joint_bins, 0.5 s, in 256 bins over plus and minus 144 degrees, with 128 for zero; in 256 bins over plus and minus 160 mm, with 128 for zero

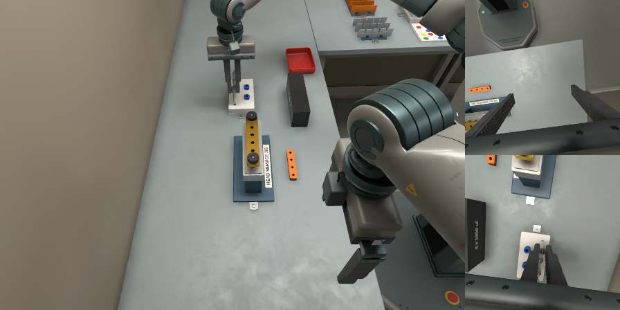R joints 112 36 -117 84 -71 79 -48, 686 -270 95, 0 0 -100, 100 0 0, 13. L joints 125 51 -100 113 117 -97 62, 504 273 247, 0 0 -100, 0 100 0, 128. Torso joints 551. Base. Camera 647 477 729, 5 -61 -79, -100 -1 -5

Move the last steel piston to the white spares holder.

126 128 128 128 127 126 128 1 128 128 128 128 128 128 128 255 128 128 128 128
